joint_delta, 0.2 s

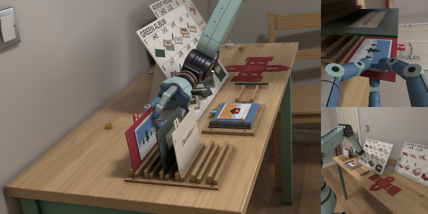R joints -28 56 82 114 53 -116, 523 514 83, 19 95 -26, 60 10 80, 17, tips 0 -16 147, 14 8 147, -14 8 147. Torso joints 243. Base. Camera 107 1459 503, 36 -86 -35, -93 -35 -11

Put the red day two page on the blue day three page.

R497504494503497500501t500500500i500500500m500500500
